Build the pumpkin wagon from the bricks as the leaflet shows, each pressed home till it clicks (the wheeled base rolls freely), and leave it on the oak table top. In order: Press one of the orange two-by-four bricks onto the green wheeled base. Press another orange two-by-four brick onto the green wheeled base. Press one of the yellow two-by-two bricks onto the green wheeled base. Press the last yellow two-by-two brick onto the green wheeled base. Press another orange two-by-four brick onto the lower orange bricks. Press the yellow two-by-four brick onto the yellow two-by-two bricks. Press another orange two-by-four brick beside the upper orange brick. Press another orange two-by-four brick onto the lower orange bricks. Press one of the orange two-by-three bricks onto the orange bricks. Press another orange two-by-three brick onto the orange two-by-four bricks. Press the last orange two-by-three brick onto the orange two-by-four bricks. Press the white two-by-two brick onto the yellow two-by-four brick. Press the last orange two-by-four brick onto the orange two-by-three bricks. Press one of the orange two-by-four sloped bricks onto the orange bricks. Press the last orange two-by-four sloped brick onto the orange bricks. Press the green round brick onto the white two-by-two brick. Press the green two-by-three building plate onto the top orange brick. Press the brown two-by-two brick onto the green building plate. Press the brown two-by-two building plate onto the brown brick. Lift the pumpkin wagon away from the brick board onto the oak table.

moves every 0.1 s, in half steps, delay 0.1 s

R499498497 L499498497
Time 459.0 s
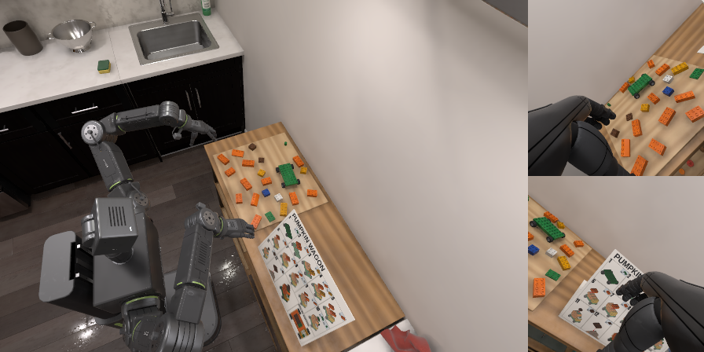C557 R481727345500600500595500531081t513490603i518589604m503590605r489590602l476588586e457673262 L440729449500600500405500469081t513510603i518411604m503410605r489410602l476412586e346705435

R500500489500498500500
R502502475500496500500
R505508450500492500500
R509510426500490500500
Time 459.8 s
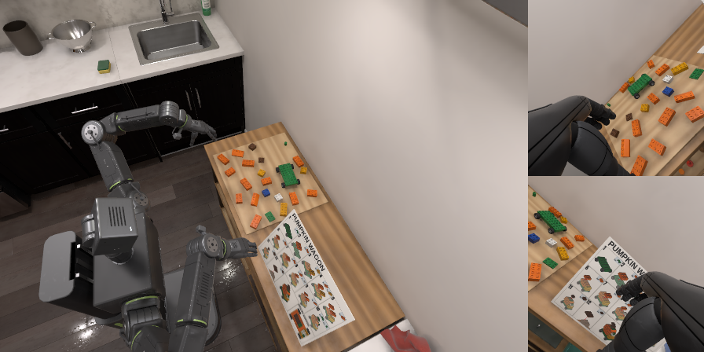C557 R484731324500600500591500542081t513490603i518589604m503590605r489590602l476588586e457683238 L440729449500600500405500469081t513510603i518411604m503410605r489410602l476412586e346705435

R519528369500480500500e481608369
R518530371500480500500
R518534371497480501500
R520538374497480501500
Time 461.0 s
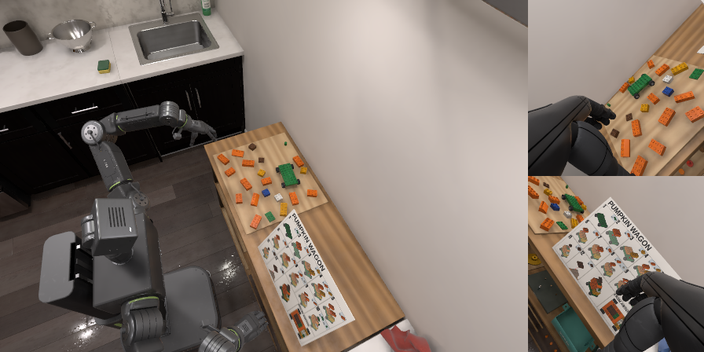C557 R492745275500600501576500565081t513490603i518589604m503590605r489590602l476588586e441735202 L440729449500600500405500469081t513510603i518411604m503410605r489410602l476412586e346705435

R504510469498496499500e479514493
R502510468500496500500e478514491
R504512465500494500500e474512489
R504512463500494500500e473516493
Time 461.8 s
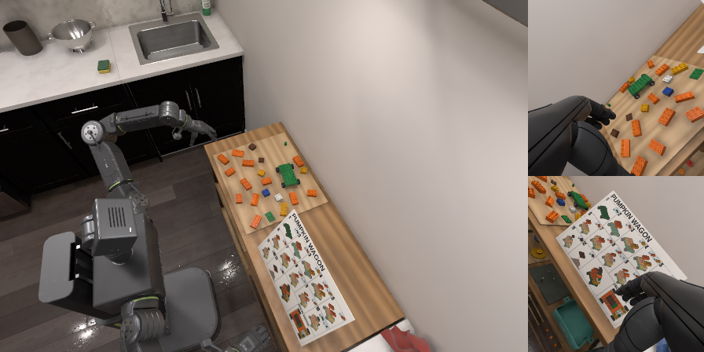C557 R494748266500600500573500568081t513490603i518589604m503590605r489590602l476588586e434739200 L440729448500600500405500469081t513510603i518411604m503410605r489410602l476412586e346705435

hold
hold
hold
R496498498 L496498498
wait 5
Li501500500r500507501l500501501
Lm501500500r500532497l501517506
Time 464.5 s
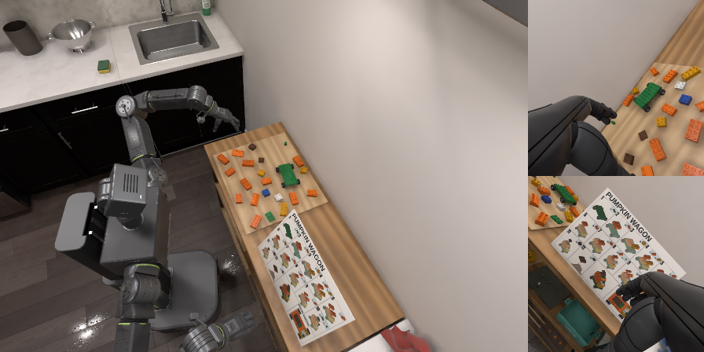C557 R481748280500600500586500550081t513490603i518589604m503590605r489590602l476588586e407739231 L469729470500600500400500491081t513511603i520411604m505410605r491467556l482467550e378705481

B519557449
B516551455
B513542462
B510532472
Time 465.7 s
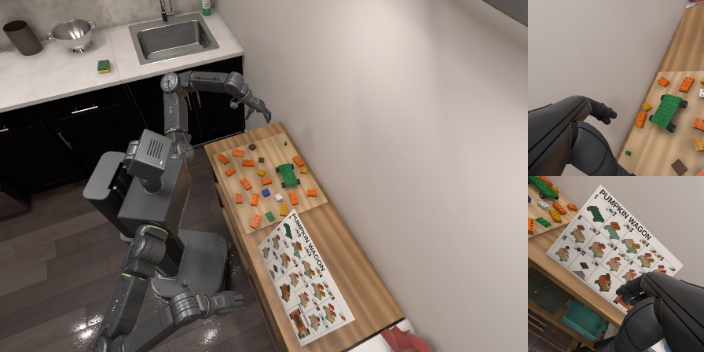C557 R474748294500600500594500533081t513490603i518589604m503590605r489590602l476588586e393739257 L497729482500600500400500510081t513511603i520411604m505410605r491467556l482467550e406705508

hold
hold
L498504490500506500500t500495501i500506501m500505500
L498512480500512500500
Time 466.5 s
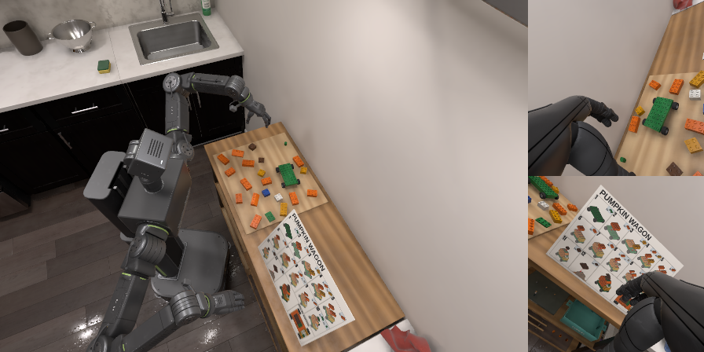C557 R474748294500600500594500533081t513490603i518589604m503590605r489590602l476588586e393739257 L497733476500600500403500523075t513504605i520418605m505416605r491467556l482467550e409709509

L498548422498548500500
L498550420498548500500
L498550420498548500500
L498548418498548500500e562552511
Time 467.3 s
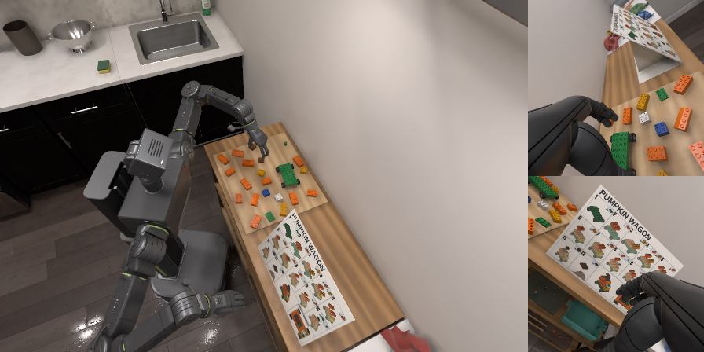C557 R474748294500600500594500533081t513490603i518589604m503590605r489590602l476588586e393739257 L497750449499600501430499571076t513505604i520416605m505416605r491467556l482467550e427719512

L498554418498548498500
L498554418498548500500
L498556418498548500500
L498558420498546500500
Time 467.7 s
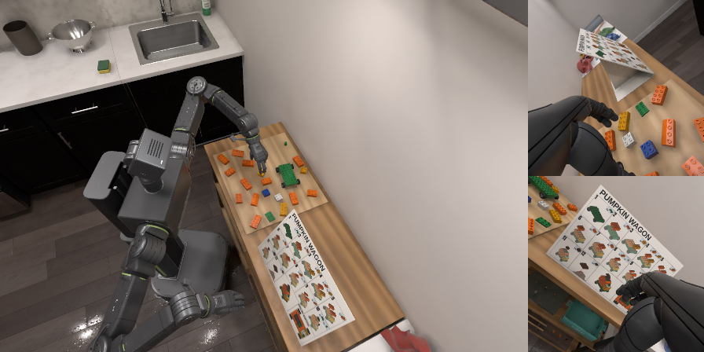C557 R474748294500600500594500533081t513490603i518589604m503590605r489590602l476588586e393739257 L497759435500600501453499588076t513505604i520416605m505416605r491467556l482467550e436708506

L498558420498546498500
L498558420498548498500
L498560420498548500500
L498562418498548500500
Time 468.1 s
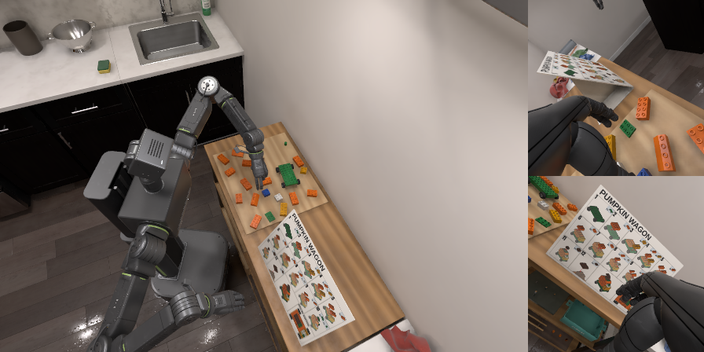C557 R474748294500600500594500533081t513490603i518589604m503590605r489590602l476588586e393739257 L497769422500600501479499598076t513505604i520416605m505416605r491467556l482467550e451705498

L500562418498548500500
L498564418498548498500
L498564418498548498500
L498564420498548500500
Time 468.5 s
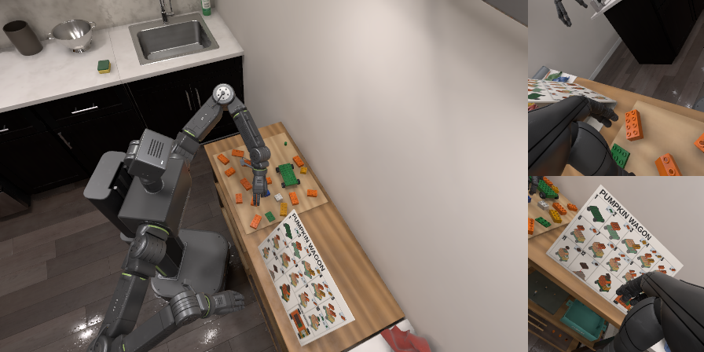C557 R474748294500600500594500533081t513490603i518589604m503590605r489590602l476588586e393739257 L497780408500600501507499600076t513505604i520416605m505416605r491467556l482467550e467708487

L498560422498546500500
L499558426498544500500e570538421
L497548440498536498500e554520423
L495534456498526498500e537504437
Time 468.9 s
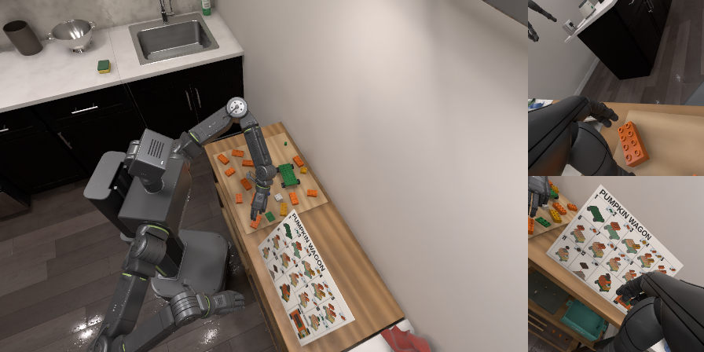C557 R474748294500600500594500533081t513490603i518589604m503590605r489590602l476588586e393739257 L497790395499600501533499594076t513505604i520416605m505416605r491467556l482467550e480714474

L496518476498516498500e519498462
hold
hold
hold
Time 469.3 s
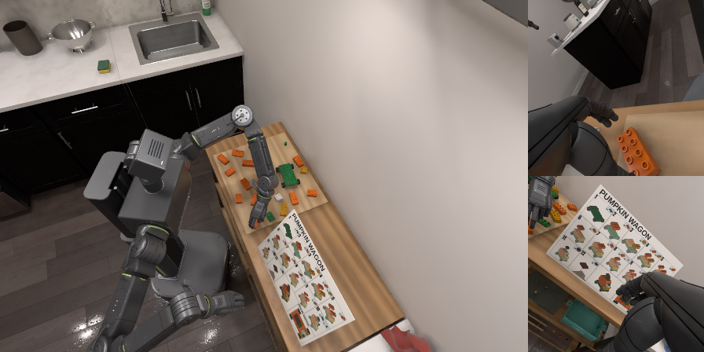C557 R474748294500600500594500533081t513490603i518589604m503590605r489590602l476588586e393739257 L497794390500600500542500591076t513505604i520416605m505416605r491467556l482467550e482714469

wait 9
L498500504
hold
hold
hold
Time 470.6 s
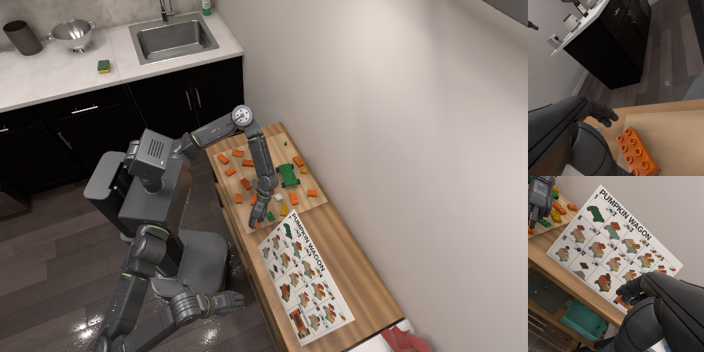C557 R474748294500600500594500533081t513490603i518589604m503590605r489590602l476588586e393739257 L497794391500600500542500591076t513505604i520416605m505416605r491467556l482467550e482714469

L500492502t500496500i500503500m500503500
L500484502t500494500i500505500m500505500
L498478502i500505500m500505500
L498476502t500495500i500505500m500505500
Lt500494500i500505500m500505500
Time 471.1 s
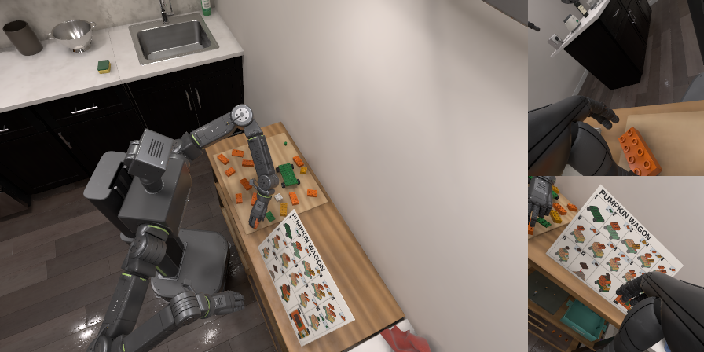C557 R474748294500600500594500533081t513490603i518589604m503590605r489590602l476588586e393739257 L497792391500600500542500591065t513499604i520421605m505421605r491467556l482467550e481712470

Lt500494500i500505500m500505500
Lt500494500i500505500m500505500
L498498502t500495500i500505500m500505500
Lt500495500i500505500m500505500
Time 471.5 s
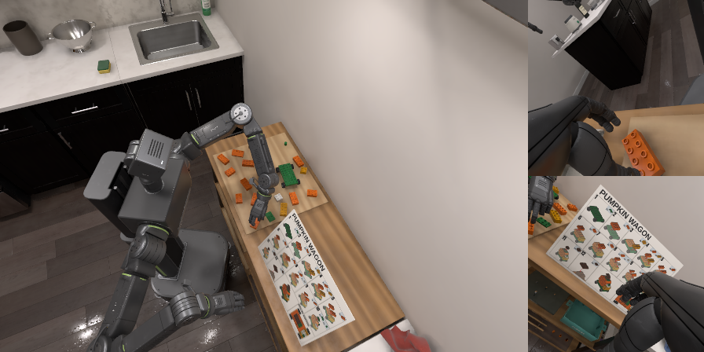C557 R474748294500600500594500533081t513490603i518589604m503590605r489590602l476588586e393739257 L497790391500600500542500591053t513493604i520427605m505427605r491467556l482467550e481712470

Lt500495500i500505500m500505500
Lt500495500i500505500m500505500
L498494502i500505500m500505500
L498484502t500496500i500505500m500505500
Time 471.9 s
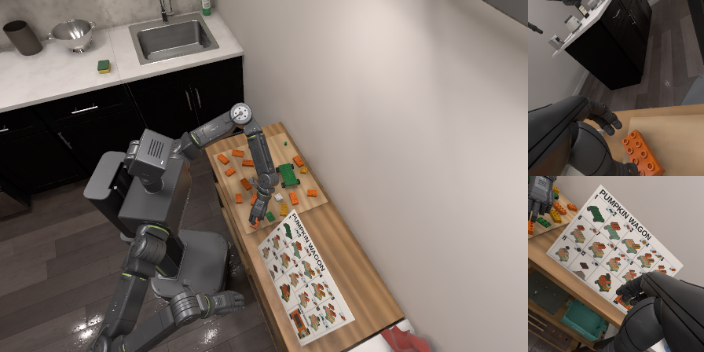C557 R474748294500600500594500533081t513490603i518589604m503590605r489590602l476588586e393739257 L497790391500600500542500591041t513487604i520433605m505433605r491467556l482467550e481712470

L498468502t500496500i500505500m500505500
L498454502i500505500m500505500e490492512
L498450500t500496500i500505500m500505500e490494514
L498454502t500496500i500505500m500505500e490494512
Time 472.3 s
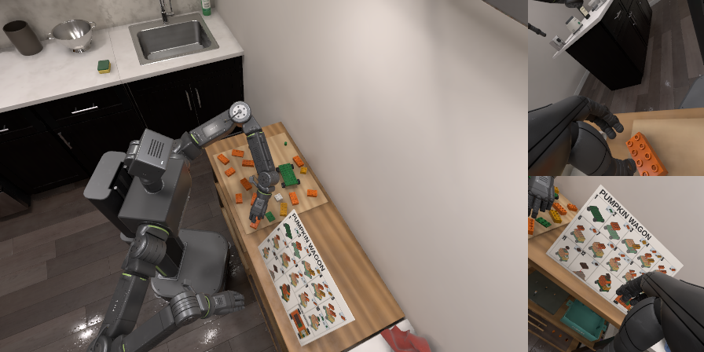C557 R474748294500600500594500533081t513490603i518589604m503590605r489590602l476588586e393739257 L497784391500600500542500591032t513483604i520439605m505439605r491467556l482467550e479710472

L498468502t500496500i500505500m500505500e494492504
Lt500496500i500505500m500505500
Lt500496500i500505500m500505500
Lt500496500i500505500m500505500
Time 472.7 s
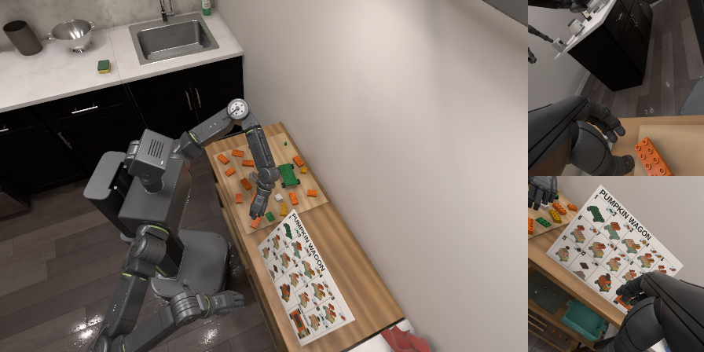C557 R474748294500600500594500533081t513490603i518589604m503590605r489590602l476588586e393739257 L497780391500600500542500591021t513479604i520445605m505445605r491467556l482467550e478709472

Lt500496500i500505500m500505500
Lt499496500i500505500m500505500
Lt499495500i500506500m500505500
L498498504t500495500i500506500m500505500
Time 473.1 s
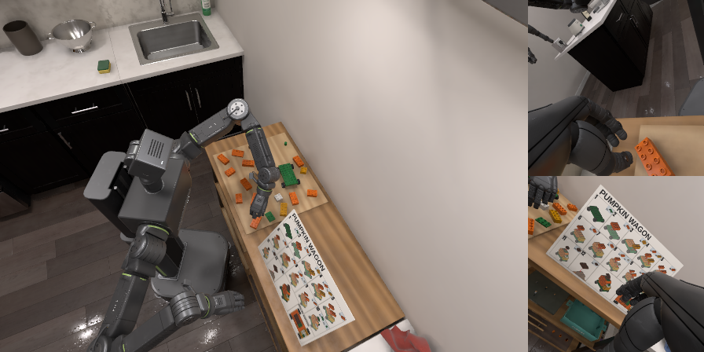C557 R474748294500600500594500533081t513490603i518589604m503590605r489590602l476588586e393739257 L497779391500600500542500591011t513475605i520451606m505451605r491467556l482467550e478709472

L500496510498498498500t500495500i500506500m500505500
L502492520498496496500t500495500m500505500
L505488532496496492500t500495500e478484524
L505484546496494488500t500495500e467476535
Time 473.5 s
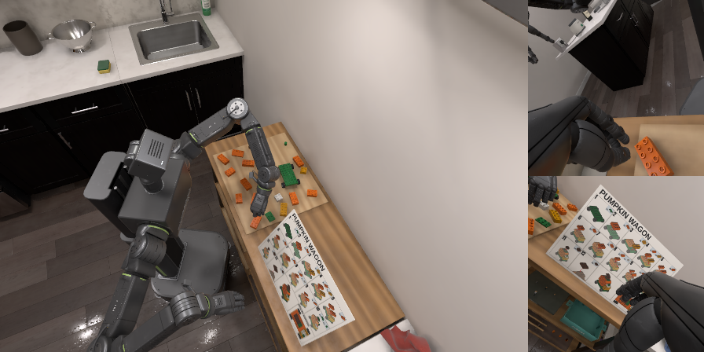C557 R474748294500600500594500533081t513490603i518589604m503590605r489590602l476588586e393739257 L497779392502600499541500591000t513469605i520457606m505457606r491467556l482467550e476708475

L505478558494492486500t500495500e455472545
L503474568492490484500t500495499i499503499m500503499r500500499e441474557
L502470576490488482500t501491497i499505498m500505498r500500498l500499498e429476563
L498466580486486480500t500496498i500503499m500503499r500500497l501500498e417480570
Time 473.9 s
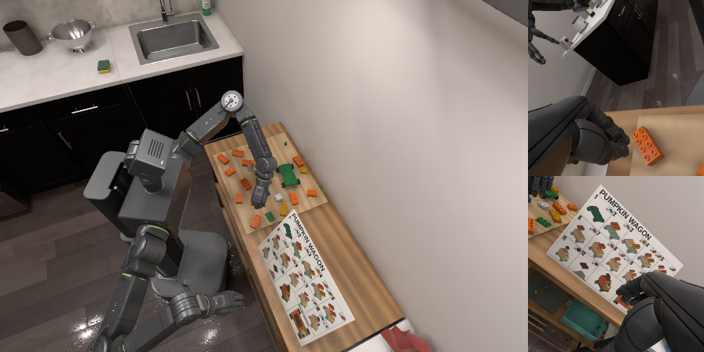C557 R474748294500600500594500533081t513490603i518589604m503590605r489590602l476588586e393740257 L499775402510599495536501593000t513465605i520458606m505458606r491467555l482467550e467703484

L494464582484482480500t500498499i500501499m500501499l500500498e407490576
L492462582480480480500t500497499i500502499m500501499r500499499l500500499e402504578
L494464582478476480500t500496498i499502499r500499499e395516576
L500468584476472484500m500502499r500499499l500499499e395530572
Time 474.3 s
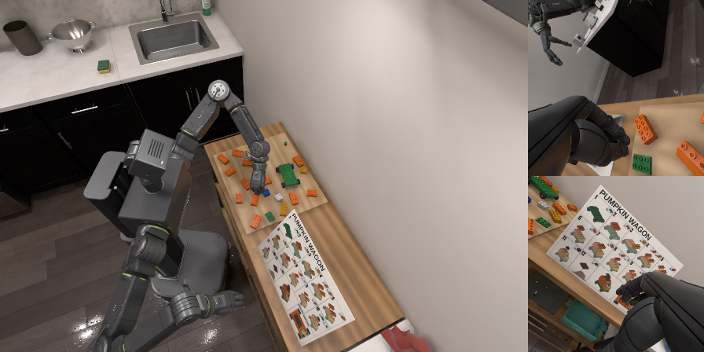C557 R474748294500600500594500533081t513490603i518589604m503590605r489590602l476588586e393739257 L499769415523596486527507596000t513465605i520458605m505458605r492466553l482467548e450703498

L506474586476466490500e399546566
L512480586474464497500r500500499e407562560
L514490580472464503500l501500499e421578552
L513500568468466509500r500500499e437590541
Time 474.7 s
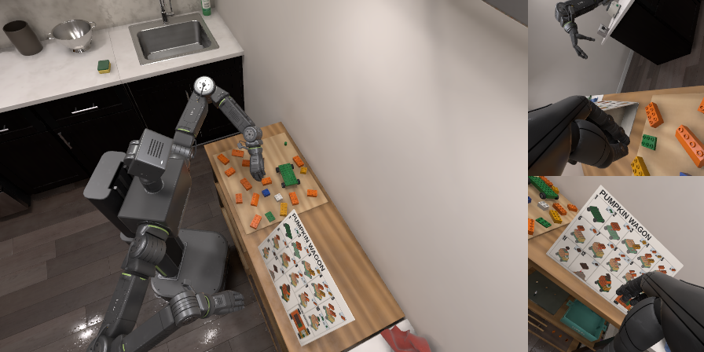C557 R474748294500600500594500533081t513490603i518589604m503590605r489590602l476588586e393739257 L500765430532592477509521597000t513465604i520458605m506458605r492466552l482466547e434714509

L513510548466472513500e455602533
L512518522464482515500e478612522
L510522490464492517500e504614510
L507524458466502517500e528614499
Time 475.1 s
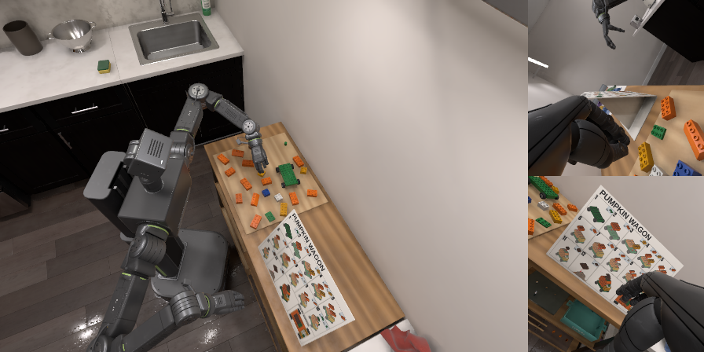C557 R474748294500600500594500533081t513490603i518589604m503590605r489590602l476588586e393739257 L503766436530588463492541591000t513465604i520458605m506458605r492466551l482466546e429732513

L505522432470512517500e554602485
L502516408474522517500e574588475
L498512388482530514500e595564462
L492508378490536512500e605544454
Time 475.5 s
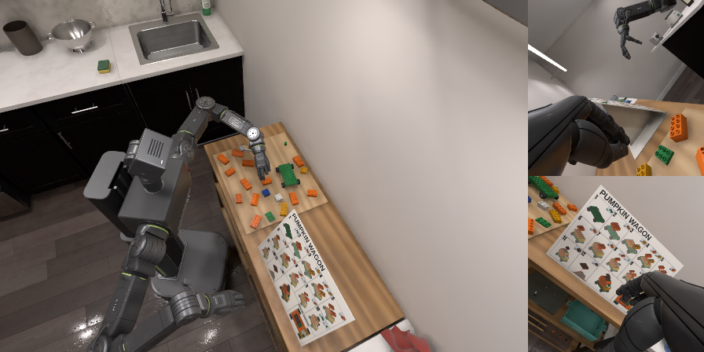C557 R474748294500600500594500533081t513490603i518589604m503590605r489590602l476588586e393739257 L504770424518582446494556583000t513465604i520458605m506458605r492466551l482466546e439748510

L484504376500538510500e611522446
L478504380508540506500e611502440
L472504389516540504500e609476436
L470508403524540500500e603454434
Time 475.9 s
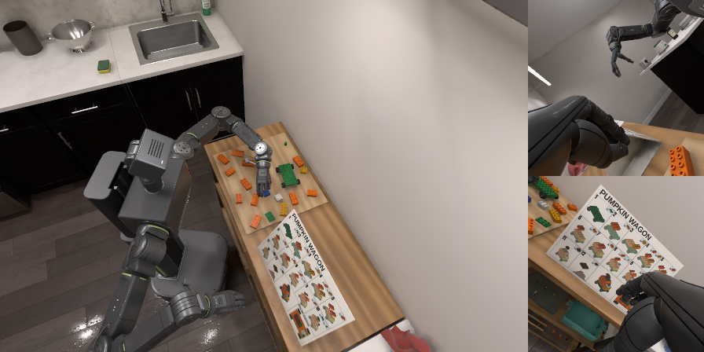C557 R474748294500600500594500533081t513490603i518589604m503590605r489590602l476588586e393739257 L501771403500583444509555583000t513465604i520458605m506458605r492466551l482466546e458750500

L470512419530536497500e591438436
L475514438536532495500e579428436
L479516456538526493500e567424439
L485516472540522489500e551420443
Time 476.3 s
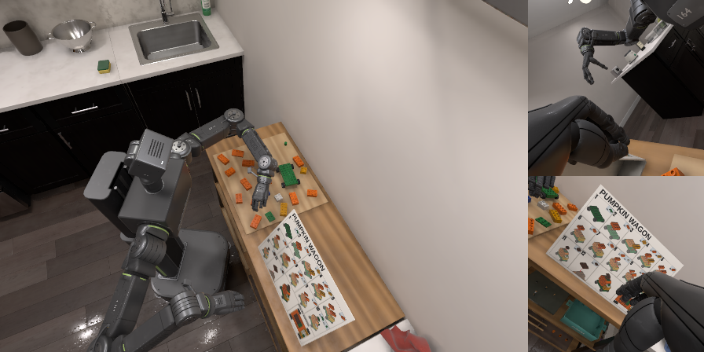C557 R474748294500600500594500533081t513490603i518589604m503590605r489590602l476588586e393740257 L496774390491592461528540587000t513465604i520458605m506458605r492466551l482466546e473739489

L492516484540518487500e541420445
L498516496538514487500e531424449
L502512504534510489500e521428456
L506510510530506489500e513436464
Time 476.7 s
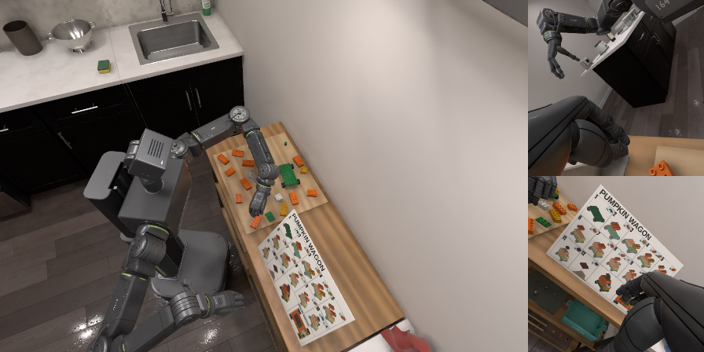C557 R474748294500600500594500533081t513490603i518589604m503590605r489590602l476588586e393739257 L495777388494598483539518590000t513465604i520458605m506458605r492466551l482466546e478726480

L508506512526504489500e509448468
L506504512520502492500e505458474
L504502510514502494500
hold
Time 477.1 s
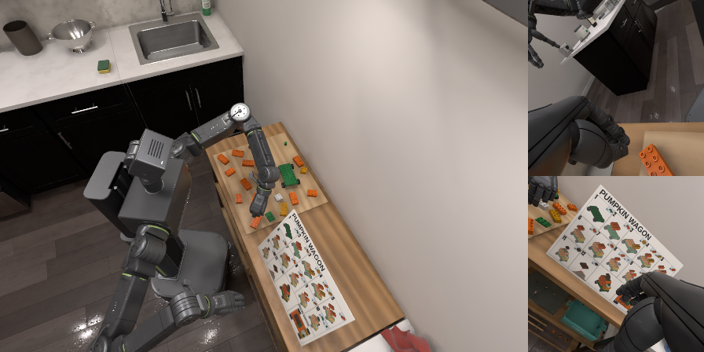C557 R474748294500600500594500533081t513490603i518589604m503590605r489590602l476588586e393740257 L496779390499600498542503591000t513465604i520458605m506458605r492466551l482466546e479718476

hold
hold
hold
L498512502t500499500i500498500m500498500
L498528502t500515503i502484503m500482503r500500502l500500501
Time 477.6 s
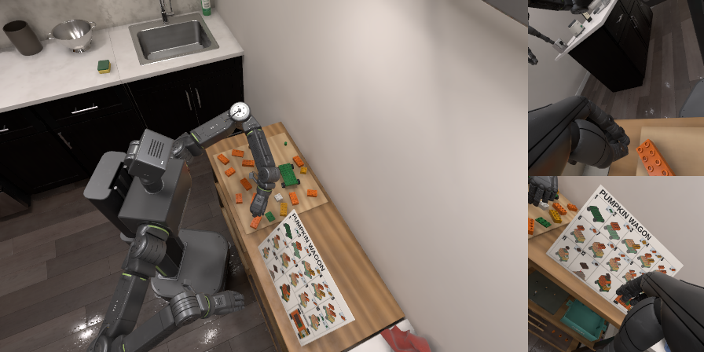C557 R474748294500600500594500533081t513490603i518589604m503590605r489590602l476588586e393740257 L497779390500600500542500591000t513465604i520458605m506458605r492466551l482466546e479718476

L498552502t500533502i501465502m502465502l500500502
L498568502500498500500t500538500i500463500m500464500l500500503e512528492
L498568502r500500502l500500501
L498556502i499487497m498487497l500500501
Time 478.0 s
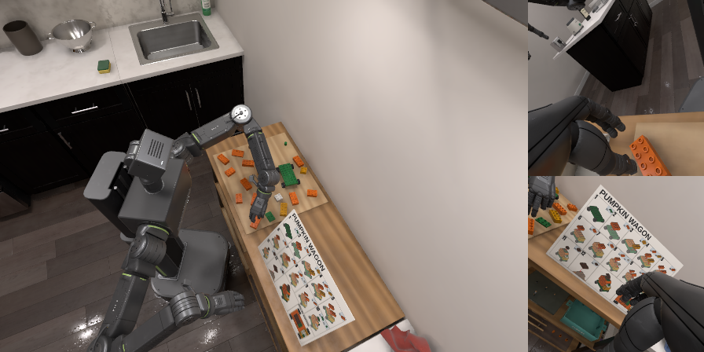C557 R474748294500600500594500533081t513490603i518589604m503590605r489590602l476588586e393739257 L497788390500600500542500591059t513496606i521425607m507425607r492466553l482466548e481722475

L498534502r500500502l500500501
hold
L498504502m500499500
Ll500501501
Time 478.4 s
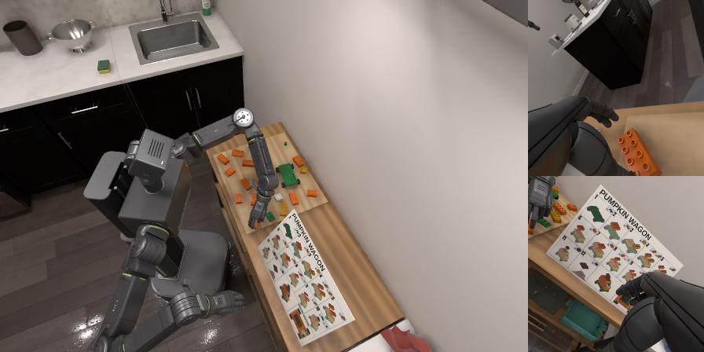C557 R474748294500600500594500533081t513490603i518589604m503590605r489590602l476588586e393740257 L497793390500600500542500591076t512505605i520417605m505416605r492466555l482466549e482724474

hold
hold
L500510502
L500522502
L500532502
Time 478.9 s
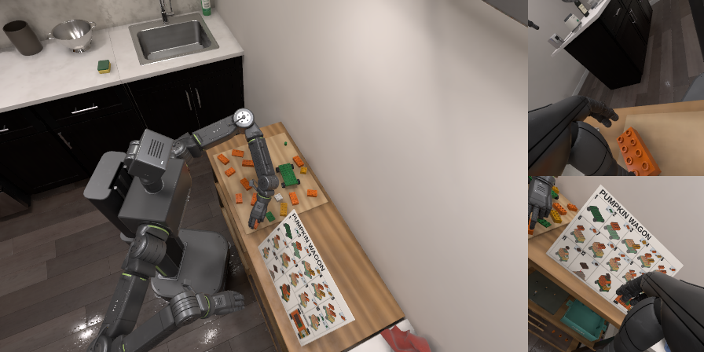C557 R474748294500600500594500533081t513490603i518589604m503590605r489590602l476588586e393740257 L497795390500600500542500591076t512505605i520417605m505416605r492466555l482467550e482725474

L498534502t500497500i499504500m500503500
L498530502500502498500t500495500i499506500m500505500
L498524502i500506500
Lt500496500i500506500m500505500
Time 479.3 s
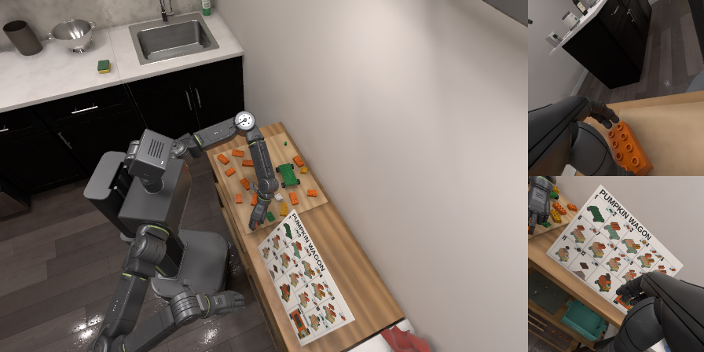C557 R474748294500600500594500533081t513490603i518589604m503590605r489590602l476588586e393740257 L497800390500600500542500591067t513501605i520422605m505420605r492466555l482467550e483728473

L498506500500500500500t500496500i500506500m500505500
Lt500495500i500506500m500505500
Lt500501500i500501500m500505500
Lt500501500m500505500
Lt500496501i500503501m500501500
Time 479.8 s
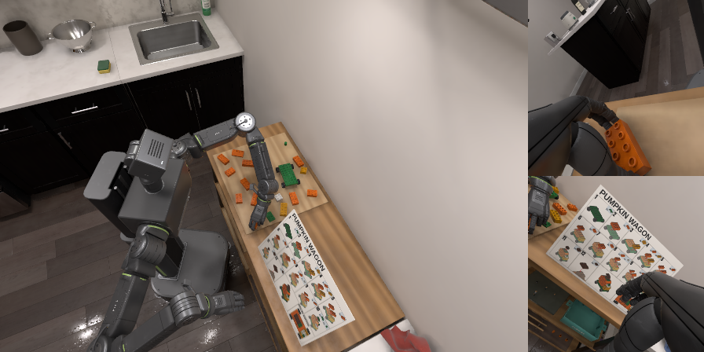C557 R474748294500600500594500533081t513490603i518589604m503590605r489590602l476588586e393740257 L497801390500600500542500591062t512501604i520426605m505427605r492466555l482467550e483729473

Lt501486500i500507500m500503499r500500499l501500498
Lt501477499i499510500m500506499r500500497
L498490502t501477499i499511500m500509499e500490498
L498474502i499512500m500510499l501500498e498478498
L506454512500496500500r500500498l501500498e490476512
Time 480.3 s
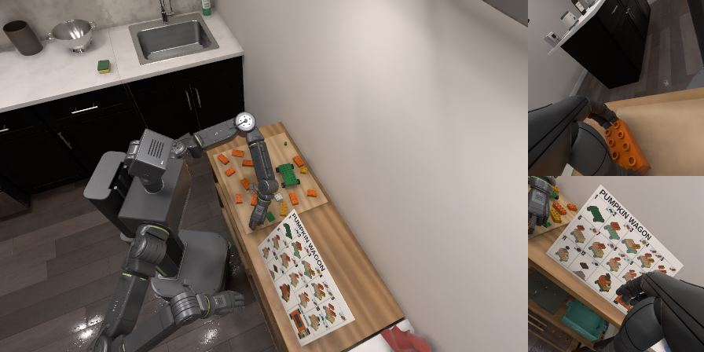C557 R474748294500600500594500533081t513490603i518589604m503590605r489590602l476588586e393739257 L497800390500600500542500591058t513497605i520426606m505426605r492466553l482467548e483727473

L519438532500490500500r500500498e479474530
L535440561500482500500i499512499r500500498l500500498e465476551
L552452591500474500500
L564468611500470500500r500500498l500500498
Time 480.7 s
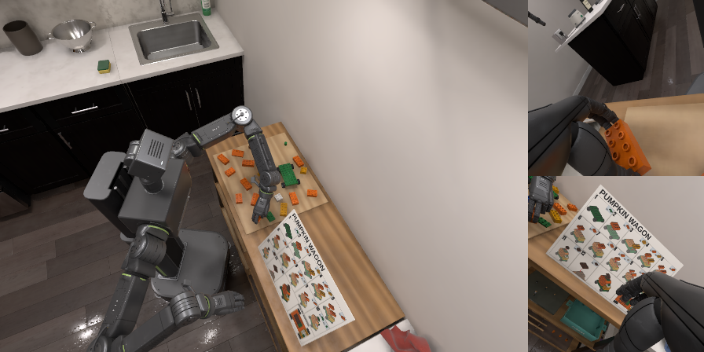C557 R474748294500600500594500533081t513490603i518589604m503590605r489590602l476588586e393740257 L502791398500600500534500594058t513498605i520427605m505426605r492466551l483467546e478723480

L570478621500466500500
L575484625500464500500e451504557
L575488625502464500500r500499498l500499499
L575492625502464500500
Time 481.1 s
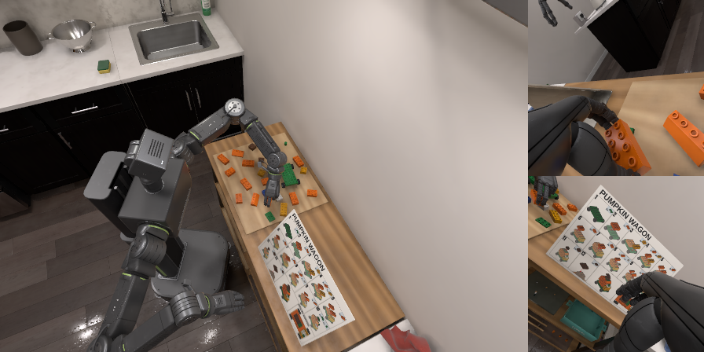C557 R474748294500600500594500533081t513490603i518589604m503590605r489590602l476588586e393740257 L515787419500600499514501599058t513498605i520427605m505426605r492466549l482467544e469725491

L575496625502464500500
L575500625502464500500e476510522
L575502625502464498500e486510514
L572504623502464498500e492508508
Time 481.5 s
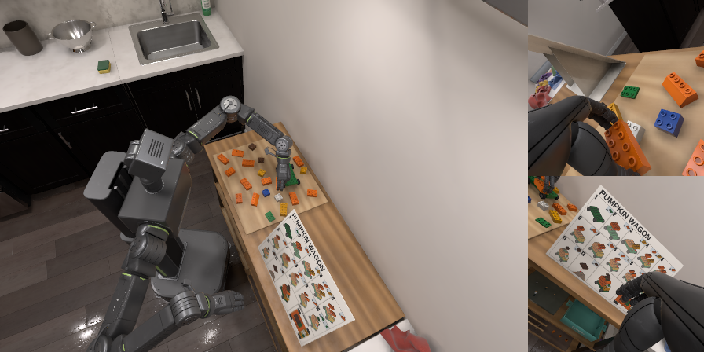C557 R474748294500600500594500533081t513490603i518589604m503590605r489590602l476588586e393740257 L528787439500600500493500600058t513498605i520427605m505426605r492465548l482466544e465727496

L570508619502466498500e500514502
L560512603502470500500e506514496
L546518579502478500500e510512492
L527518549502486500500e510508492
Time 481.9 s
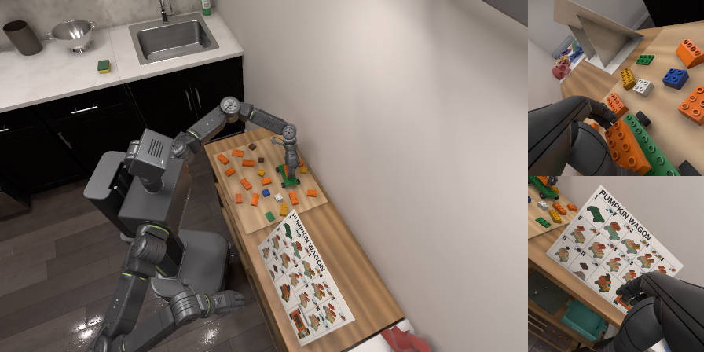C557 R474748294500600500594500533081t513490603i518589604m503590605r489590602l476588586e393739257 L538789457499600500476500597058t513498605i520427605m505426605r492465548l482466544e465729496

L514512524502492498500e504506496
hold
hold
hold
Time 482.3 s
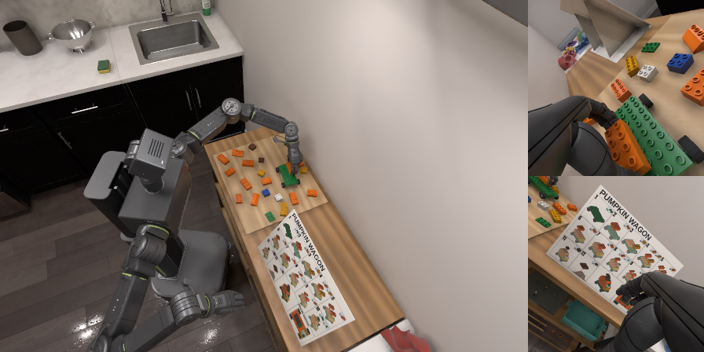C557 R474748294500600500594500533081t513490603i518589604m503590605r489590602l476588586e393739257 L540790460500600500472500596058t513498605i520427605m505426605r492465548l482466544e466730495

hold
hold
hold
L498498498
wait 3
L496504498
L494508496500498502500
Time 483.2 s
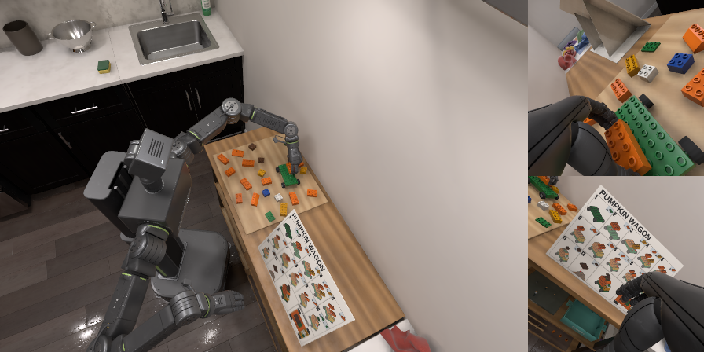C557 R474748294500600500594500533081t513490603i518589604m503590605r489590602l476588586e393739257 L541790460500600500472500596058t513498605i520427605m505426605r492465548l482466544e466730495

L494512496
L496512498
hold
hold
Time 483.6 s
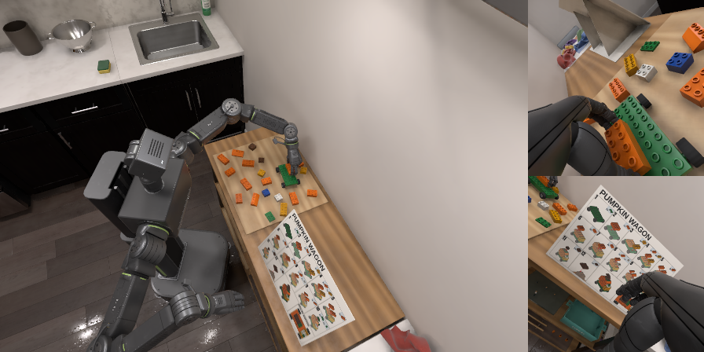C557 R474748294500600500594500533081t513490603i518589604m503590605r489590602l476588586e393739257 L540793459499600500472499596058t513498605i520427605m505426605r492465548l482466544e466730495

hold
L498496500
L498492500
hold
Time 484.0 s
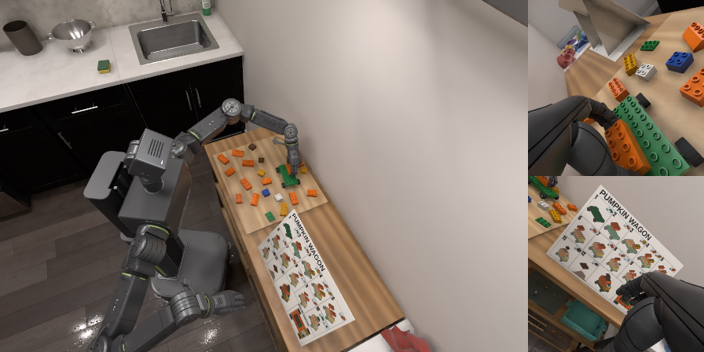C557 R474748294500600500594500533081t513490603i518589604m503590605r489590602l476588586e393739257 L540792459499600500472499596058t512498605i520427605m505426605r492465548l482466544e466730495

L496496502
L496502502
L496506502
L498506500
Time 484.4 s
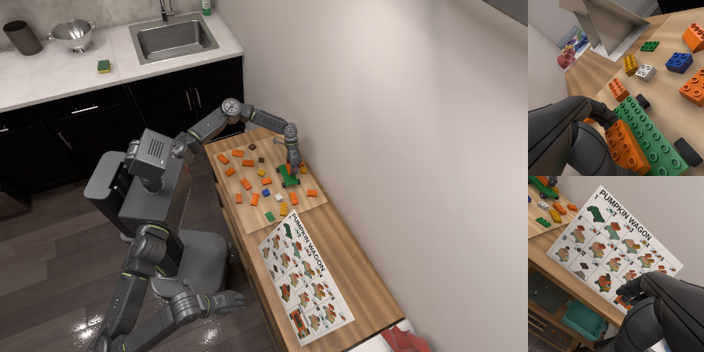C557 R474748294500600500594500533081t513490603i518589604m503590605r489590602l476588586e393739257 L540792460499600500471499596058t512498605i520427605m505426605r492465548l482466544e466731496

hold
hold
hold
hold
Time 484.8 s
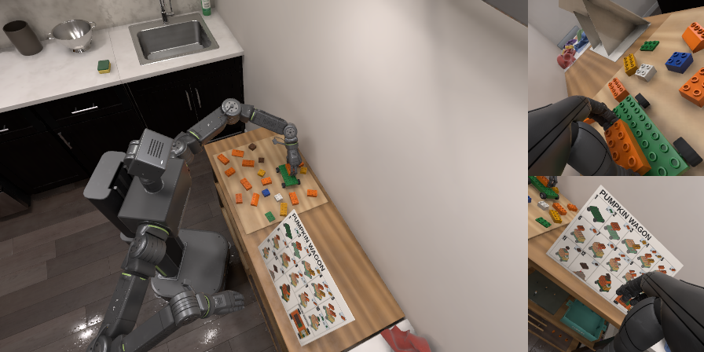C557 R474748294500600500594500533081t513490603i518589604m503590605r489590602l476588586e393739257 L540792459499600500471500596058t512498605i520427605m505426605r492465548l482466544e466731495

L498498500
L498492500
L500492500
L500496500
L500502500
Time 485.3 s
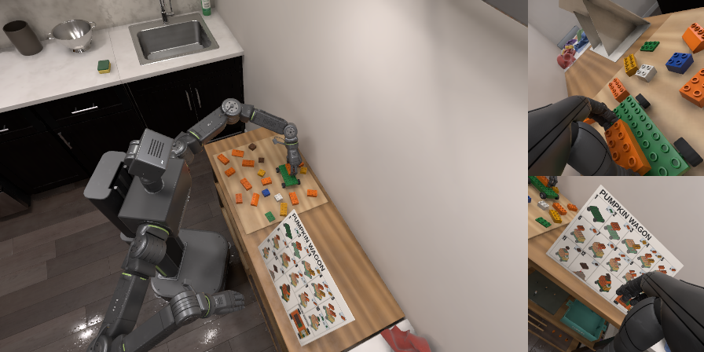C557 R474748294500600500594500533081t513490603i518589604m503590605r489590602l476588586e393739257 L540792459499600500471499596058t512498605i520427605m505426605r492465548l482466544e466730495

L500508500
hold
L498504500
hold
